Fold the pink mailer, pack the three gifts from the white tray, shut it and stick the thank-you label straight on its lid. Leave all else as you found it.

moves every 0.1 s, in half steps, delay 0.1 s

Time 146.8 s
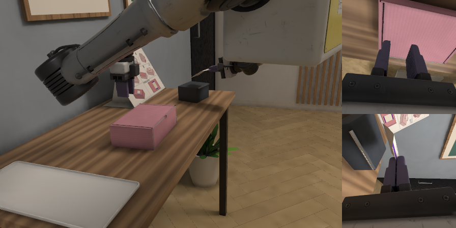C519 R544563584422517560486402511000e643507533 L460560480497600501533500594030e444526401

R428498445500492500500
R419496438500490500500
R417496433500488500500e464536506
R419496432500488500500
R419496435500490500500
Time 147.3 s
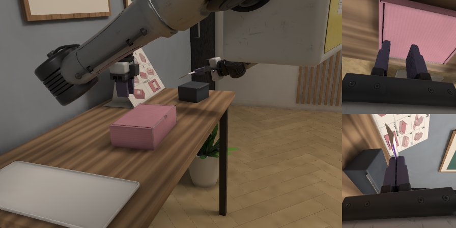C519 R525562569417518553485402510000e636516534 L460560480497600501533500594030e444526401

R419498435500490500500
R417496433500488500500
R424498429500490500500
R434498423500492500500e449532502
R446502415500492500500e454530498
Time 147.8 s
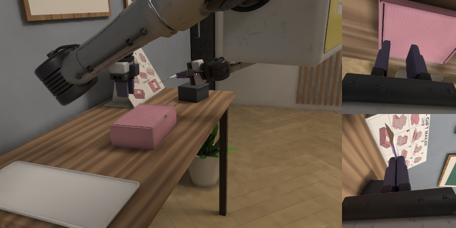C519 R506561553413517546485402508000e623527534 L460560480496600501533500594030e444526401

R456502409500492500500e460532492
R463504404500492500500e463538485
R464506402500494500500e460540482
R463506404500494500500e456542478
R462504403500494500500e452544476
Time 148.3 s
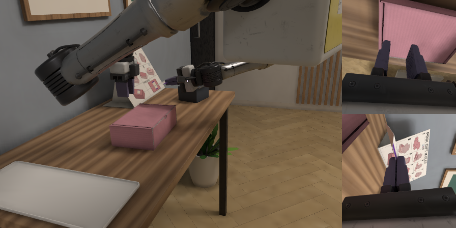C519 R493562526410518540484402507000e612536532 L460560480497600501533500594030e444526401

R464506402500494500500e451544472
R464506402500494500500e449544470
R465508405500494500500e450542466
R467512412500494500500e451542462
R475520430500494500500e464536465 L501504508
